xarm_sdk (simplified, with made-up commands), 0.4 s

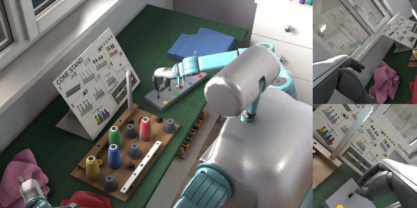R 632 -318 816, 21 2 -98, 97 9 21, 4, tips 15 37 124, 24 56 125, 6 56 126. L 515 460 996, 34 -14 -93, -88 31 -36, 96, tips 15 12 123, 21 -106 124, 4 -106 125. Base. Camera -173 812 2034, 43 -59 -69, -81 -59 0
right.set_servo_cartesian([632.4, -318.4, 816.1, 168.0, 0.0, 95.1])
right.set_gripper_position(35)
right.move_thumb(15.3, 37.3, 124.1)
right.move_index(23.9, 56.1, 125.4)
right.move_middle(6.4, 56.5, 125.6)
left.set_servo_cartesian([514.7, 459.5, 996.1, -158.6, -1.2, -110.0])
left.set_gripper_position(850)
left.move_thumb(15.2, 12.0, 123.1)
left.move_index(21.2, -105.7, 124.2)
left.move_middle(4.1, -106.2, 125.3)
base.move(0.0, 0.0, 0.0)

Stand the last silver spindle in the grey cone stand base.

right.set_servo_cartesian([628.0, -320.3, 786.2, 168.6, 0.0, 95.1])
right.set_gripper_position(174)
right.move_thumb(15.3, 29.5, 124.2)
right.move_index(23.9, 65.8, 124.9)
right.move_middle(6.4, 65.3, 124.5)
left.set_servo_cartesian([515.2, 459.3, 996.1, -158.7, -1.2, -110.0])
